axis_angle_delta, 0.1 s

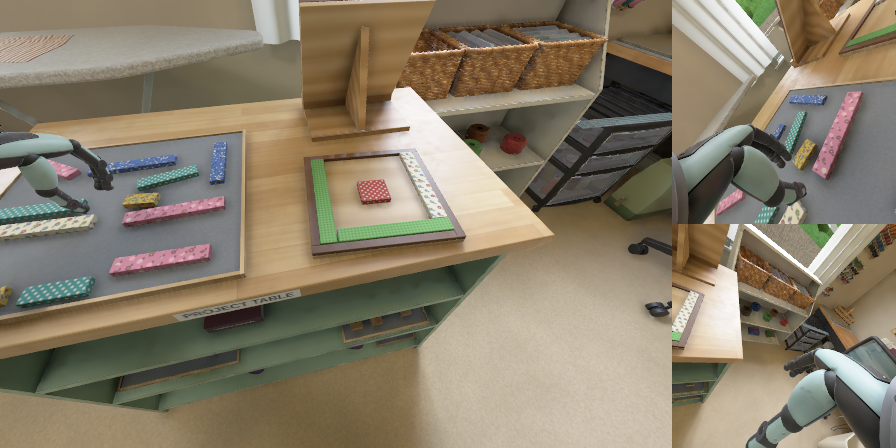R 405 -334 985, -1 10 -99, 82 -56 -7, 81, tips 13 -10 103, 18 89 104, 3 90 105. L 584 342 846, 4 0 -100, -99 12 -4, 30, tips 13 -18 105, 17 -61 105, 4 -60 106. Base. Camera 324 0 1092, 64 0 -77, 0 -100 0

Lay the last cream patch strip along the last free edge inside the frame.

right position: 0.0 0.0 0.0; rotation: -0.99 -0.01 -0.17 0.1
left position: -0.9 5.2 -0.5; rotation: 0.00 0.13 0.99 8.1; gripper: 3.0; thumb: 0.0 0.0 0.0; index: 0.0 0.1 0.0
base: 0.0 0.0 0.0
